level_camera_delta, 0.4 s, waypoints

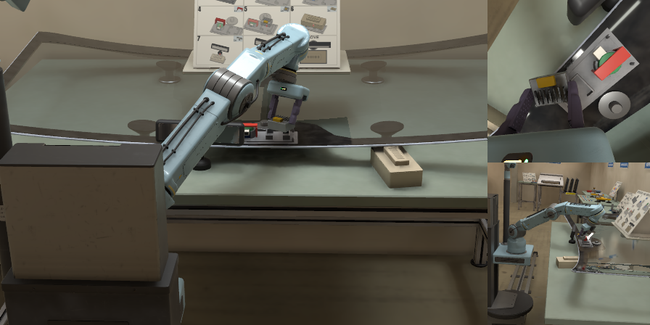R 67 661 1942, -27 90 -35, -79 0 61, 55. Base. Camera 1632, -1 38 93, 100 1 0

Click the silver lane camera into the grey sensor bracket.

R493499509500474499491 B500500500
